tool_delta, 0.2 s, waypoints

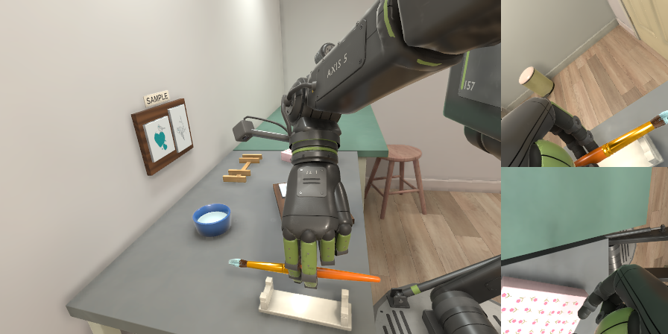R 207 222 889, -59 59 -56, 72 70 -3, 8, tips 15 30 125, 16 63 125, 7 44 75, -10 40 66, -22 39 59. L 44 267 284, 2 100 -1, 25 0 97, 8, tips 15 -34 125, 23 -57 126, 6 -58 125, -10 -43 56, -22 -42 51. Base. Camera 341, -4 38 93, 99 11 0

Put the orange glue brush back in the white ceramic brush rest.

R500500500t500500500i500500500m500500500r500500500l500500500 L500499507500501499492t503483495i499510496m500507497r500500500l500500500 B500500500
